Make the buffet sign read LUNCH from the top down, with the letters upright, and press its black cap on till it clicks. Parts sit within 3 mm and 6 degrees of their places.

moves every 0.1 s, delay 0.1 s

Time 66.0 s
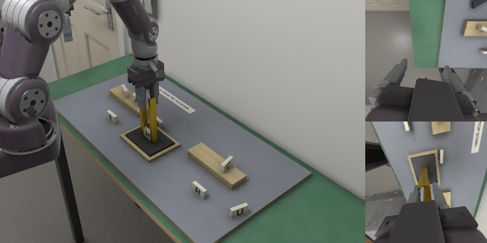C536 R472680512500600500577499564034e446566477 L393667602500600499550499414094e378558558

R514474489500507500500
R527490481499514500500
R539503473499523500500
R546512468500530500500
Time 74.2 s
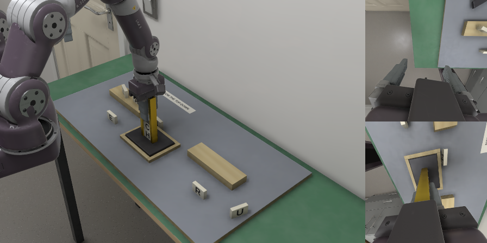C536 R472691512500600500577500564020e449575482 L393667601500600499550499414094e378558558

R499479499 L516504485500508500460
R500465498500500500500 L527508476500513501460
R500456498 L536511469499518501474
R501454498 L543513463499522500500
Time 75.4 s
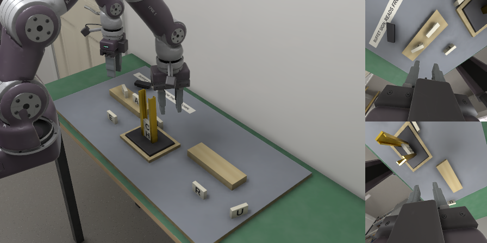C536 R492672489499600500598501517034e452562463 L443685561494600497467495406035e411568545

R536521454499533499500 L547518461497524499500
R535522454499532499500 L546518462497524499500
R536523455499532499500 L543519464497523499500
R536524455499533499500 L537517468497519499500
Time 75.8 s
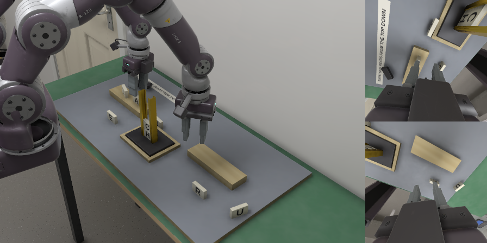C536 R508681470500600501595501469034e465569455 L463693544492600495435491424035e426579537

R535525456499533499500 L531515474498516499500
R533525457499532499500 L523513481498512499500
R531524460499530499500 L515510488498508499500
R526522467499526499500 L508507493499505499500
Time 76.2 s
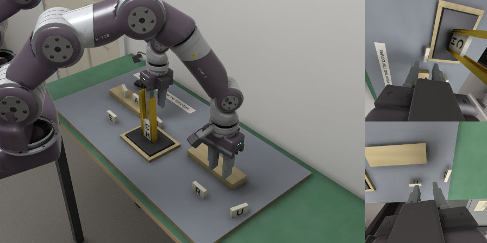C536 R524692451499600501569501428034e477581445 L476700534491599494421489440035e435590530

R520519474500521499500 L504505497
R515515480500516499500 L502503499
R510512486499511499500 L500502500
R505508493499506499500
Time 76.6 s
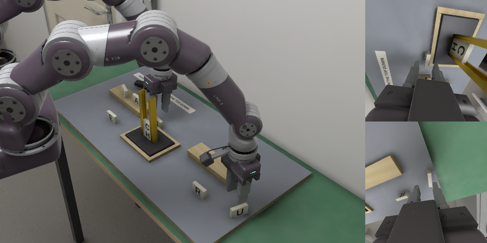C536 R533700440499600501546501411034e484592438 L478702532491599494419489443035e437593529

R502505497
R501502499
R500502499
hold
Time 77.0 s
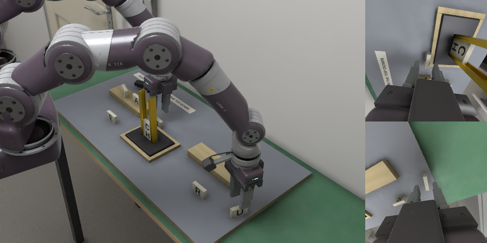C536 R535703438500600500543500410034e486595436 L478703532491599494419489443035e437594529

L499499500
hold
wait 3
R498498501 L498499500
R497498502 L497498501
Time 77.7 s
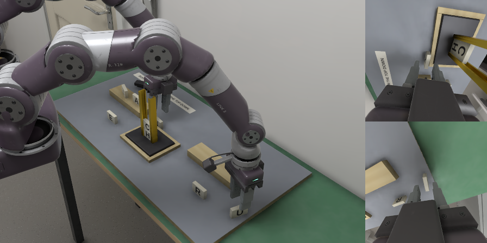C536 R535703438500600500543500410034e486595436 L478703532491599494419489443035e437594529

hold
hold
hold
L497505499
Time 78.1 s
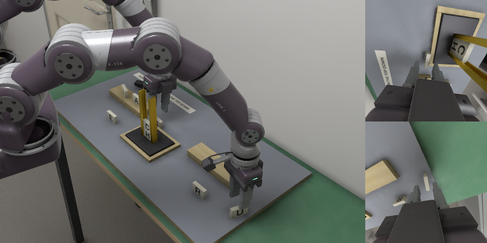C536 R534703439500600500543500410034e486595437 L477702533491599494419489443035e437593529

L495510499
L495513499
L496513499500500499489
L497511499
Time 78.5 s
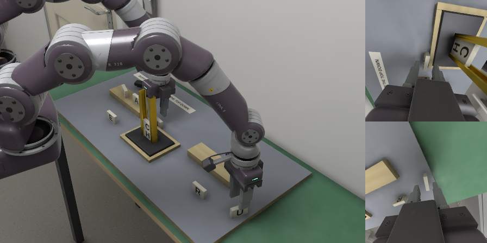C536 R534703439500600500543500410034e486595437 L476707532491599494419489443032e437596529

L498507500
L499503500
hold
hold
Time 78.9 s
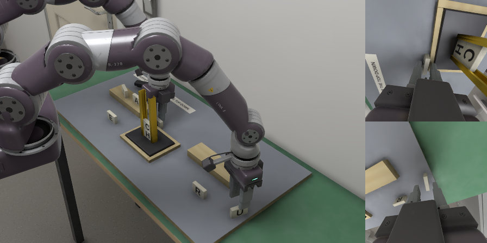C536 R534703439500600500543500410034e486595437 L476710532492599494419490443024e438598529

L498499501500500500476
hold
hold
hold
hold
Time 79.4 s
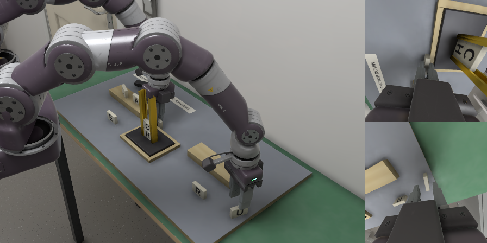C536 R534703439500600500543500410034e486595437 L476710532492599494419490443010e438598529

hold
L498489500
L498477500
L499461499501499499500
L499448497501498498500
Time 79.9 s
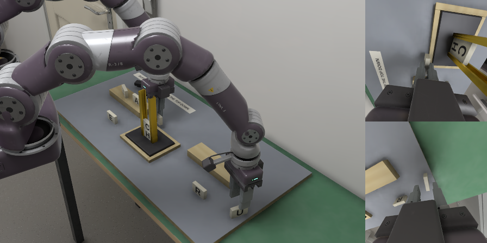C536 R535703439500600500543500410034e486595437 L476704532492600494419490442010e437594529

L497440494502497498500
L496436490502497498500
L495437483502498498500
L493442478502498498500
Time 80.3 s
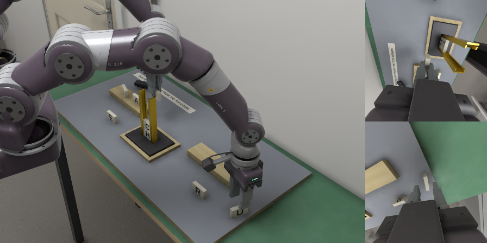C536 R534703439500600500543500410034e486595437 L475677528497600497421496439010e427575525

L491454473501497499500
L491469470500498499500
L492486472500499499500
L493498478500499499500
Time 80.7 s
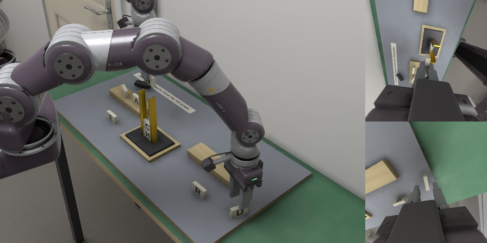C536 R534703439500600500543500410034e486595437 L472660516500600499423500436010e416563518

L495505487
L498506495
L498504498500500500500
L498502499
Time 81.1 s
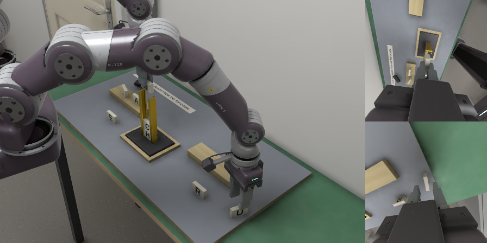C536 R534703439500600500543500410034e486595437 L471662511500600500423500436010e416562515

hold
hold
hold
L499500501
L498503500
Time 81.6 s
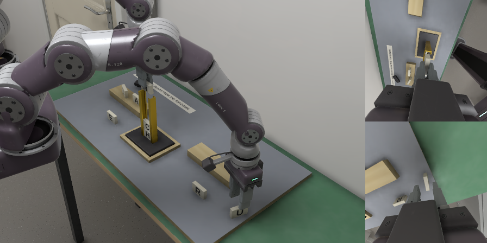C536 R534703439500600500543500410034e486595437 L471663511500600500423500436010e416562514

L498506499
L498507499
L498506500
L498506500
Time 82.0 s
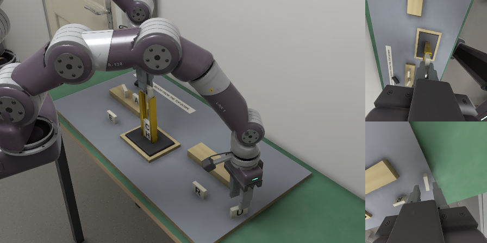C536 R534703439500600500543500410034e486595437 L471666511500600500423500436010e417564514

L498505501
L499503500
hold
hold
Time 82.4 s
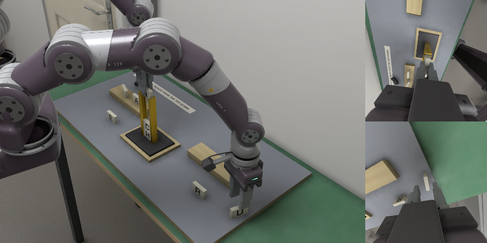C536 R534703439500600500543500410034e486595437 L471668511500600500423500436010e418565514

hold
R499502500 L499502500
R498508499500501500500 L499509500
R498512498 L499518500
R499513499499501500500 L499525500
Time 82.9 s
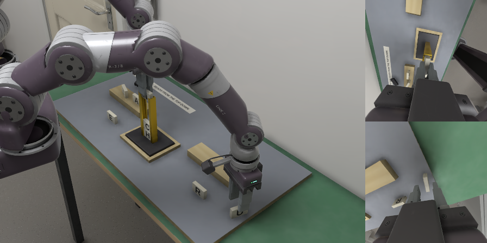C536 R534706438500600500542500409034e486597437 L470671511500600500423500436010e419566514

R499513500499500500489 L499530500
R499510500500500500500 L499531499
R499505500 L499527499
L499523499
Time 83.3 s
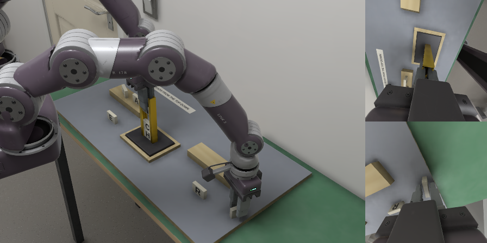C536 R534711438499600500542500409023e488601437 L471684511500600500423500436010e425573514

R498499500500500500477 L499517499
L499510500
L499505500500500499510
hold
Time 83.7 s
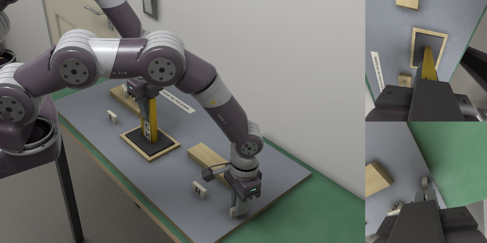C536 R534711438499600500542500409010e488602437 L471691511500600500423500436013e428578513

hold
hold
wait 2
R498489501500499500500 L498490500500500500514
R497477502500497500500 L498479500
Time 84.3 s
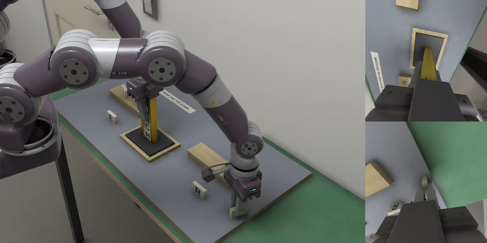C536 R534711438499600500542500409010e488602437 L471691511501600500423501436020e428578513

R493463508500488499500 L498466501
R486454515500479500500 L498457501
R478450524500473501500 L498454501
R472452533500470501500 L498459504
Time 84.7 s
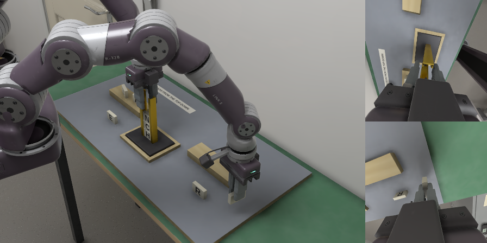C536 R531697441500600500557500418010e483589439 L471677511501600500423501436034e422569514

R468458539500469501500 L493473515500501501500
R465464542501469501500 L487489528500503501500
R463469545501469501500 L482503541500505500500
R461472547500469501500 L478512549500507500500
